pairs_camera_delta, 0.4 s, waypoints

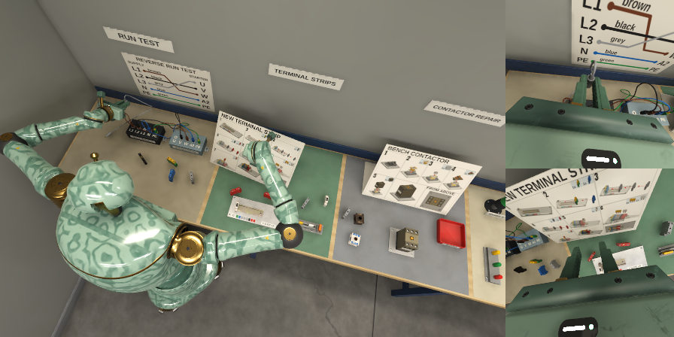R 18 -48 1234, -2 4 100, 92 39 0, 34. L -600 -308 1408, 29 -51 81, 93 35 -11, 12. Base. Camera 1415, 4 -41 -91

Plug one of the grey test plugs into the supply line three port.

R: position x=+0 y=+0 z=+0 | L: position x=+22 y=+57 z=+68 rotation rx=-0.1 ry=+2.3 rz=+4.4 grip=-11 | base forward=+0 left=+0 turn_left=+0.0
